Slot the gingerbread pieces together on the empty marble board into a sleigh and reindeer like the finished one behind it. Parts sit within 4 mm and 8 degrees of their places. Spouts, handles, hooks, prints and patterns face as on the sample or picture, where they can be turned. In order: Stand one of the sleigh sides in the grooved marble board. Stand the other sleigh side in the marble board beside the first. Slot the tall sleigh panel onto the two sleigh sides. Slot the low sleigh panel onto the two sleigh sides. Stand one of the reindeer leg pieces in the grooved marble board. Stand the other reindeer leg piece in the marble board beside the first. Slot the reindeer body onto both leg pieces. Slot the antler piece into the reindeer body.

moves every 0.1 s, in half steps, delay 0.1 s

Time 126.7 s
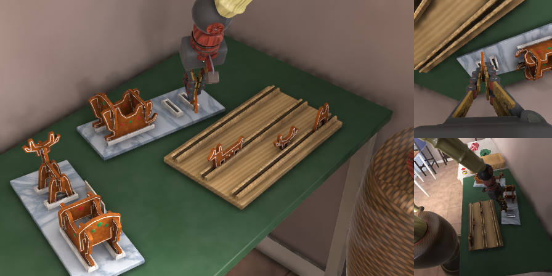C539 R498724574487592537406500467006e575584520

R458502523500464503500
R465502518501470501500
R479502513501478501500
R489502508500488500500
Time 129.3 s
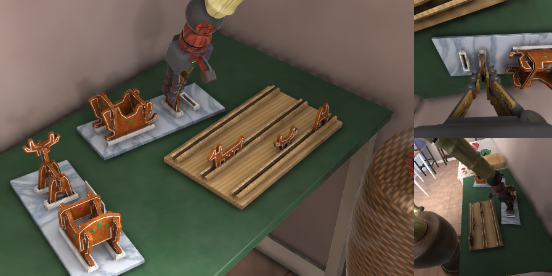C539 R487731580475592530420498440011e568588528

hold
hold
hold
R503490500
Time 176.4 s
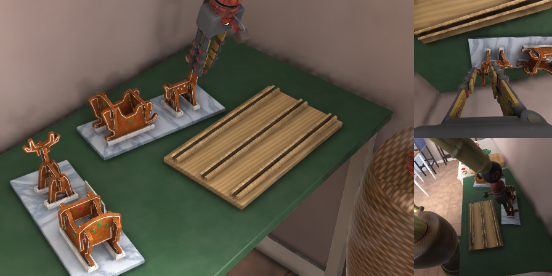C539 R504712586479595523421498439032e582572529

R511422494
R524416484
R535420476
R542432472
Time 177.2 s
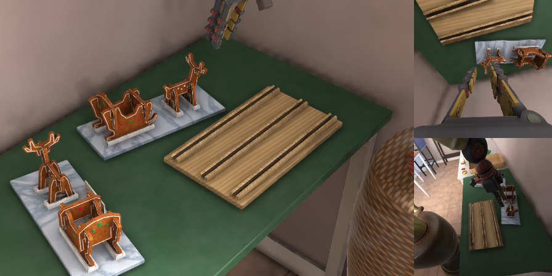C539 R514689579478595524421497438032e600561516

hold
hold
hold
hold
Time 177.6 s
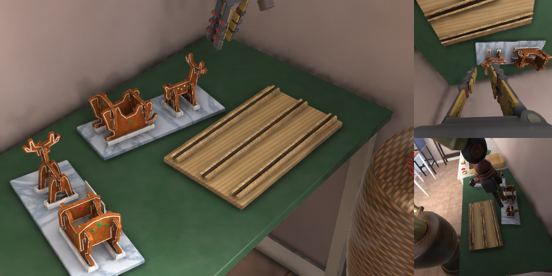C539 R514689579479595523421497438032e601561516

hold
hold
hold
hold
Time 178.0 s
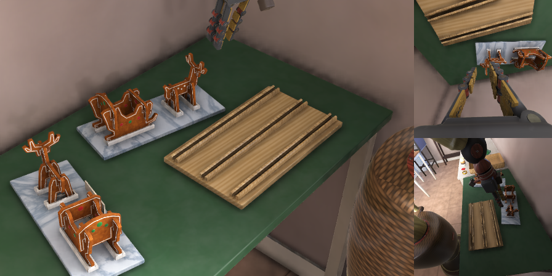C539 R515689579479595523421497439032e601561516

hold
hold
hold
hold
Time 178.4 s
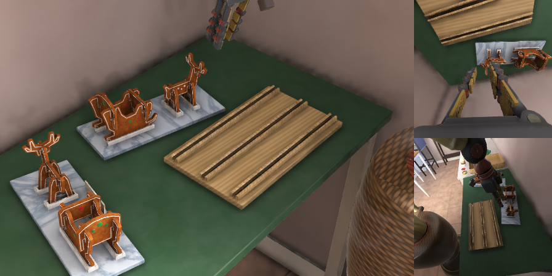C539 R515689579479595523421498439032e601561516

done
